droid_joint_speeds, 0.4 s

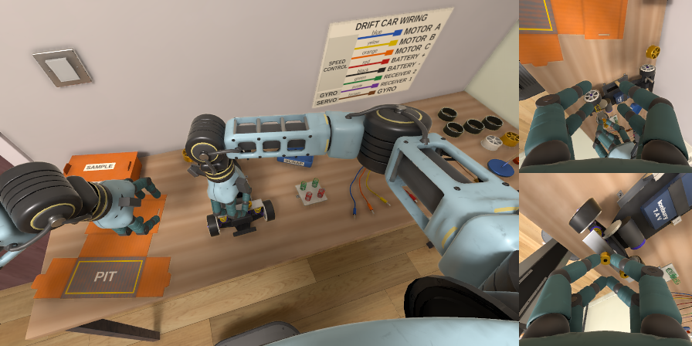R joints 74 21 -88 95 -101 96 -64, 412 -52 140, -12 -13 -98, 75 -66 0, 10, tips 19 -13 131, 19 13 131, -19 7 131, -19 -4 130. L joints 43 56 -51 132 -124 80 47, 437 134 202, 37 -27 -89, 87 -23 43, 36, tips 19 26 131, 19 -26 131, -19 -26 131, -19 26 131. Torso joints 764. Base. Head -17 53. Camera 125 -21 656, 58 -18 -80, -29 -96 0

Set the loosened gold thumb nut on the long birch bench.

[0.01, 0.41, 0.10, 0.36, 0.10, 0.05, 0.32, 1.00, 0.000, 0.000, 0.000, 0.000, 0.000, 0.000, 0.000, 0.000, 0.000, 0.000, 0.000, 0.000, 0.00, 0.00, 0.00, 0.00, 0.00, 0.00, 0.00, 0.68, 0.000, 0.000, 0.000, 0.000, 0.000, 0.000, 0.000, 0.000, 0.000, 0.000, 0.000, 0.000, 0.000, 0.000, 0.000, 0.000, 0.00, 0.00]
